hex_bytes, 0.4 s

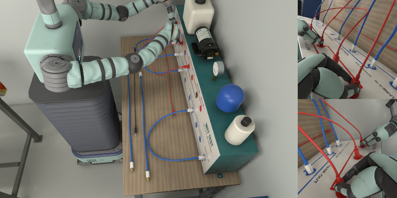R 181 803 964, 52 85 5, -9 0 100, 0, tips 17 30 104, 14 47 105, 5 38 53. L 166 804 1160, 45 86 23, -9 -21 97, 0, tips 17 -30 104, 14 -47 106, 6 -37 53. Base. Camera 1011, 0 82 57, 100 0 0

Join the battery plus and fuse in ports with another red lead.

87F81879180180B800FFF7E474B8807D58A288380080080088C7F17AF80780A807FFF7E78AE8837D575788E8008008008118027FC
